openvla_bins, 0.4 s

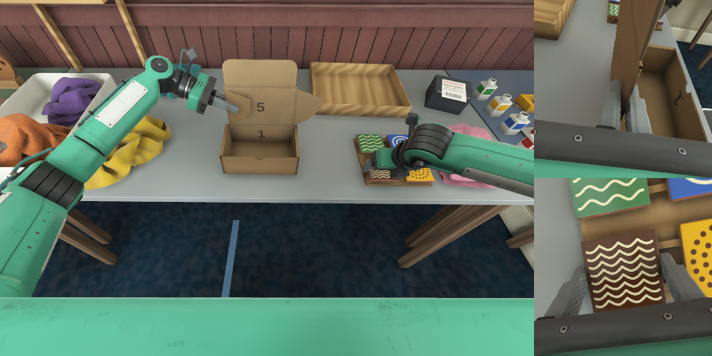R 331 -29 699, 0 18 98, 100 2 -1, 79. L -91 -202 686, 91 32 26, -11 80 -59, 6. Base. Head 0 54. Camera 1342, 0 -59 -81

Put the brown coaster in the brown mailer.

127 117 113 128 128 128 165 128 128 128 128 128 128 0 128 128 128 128 128
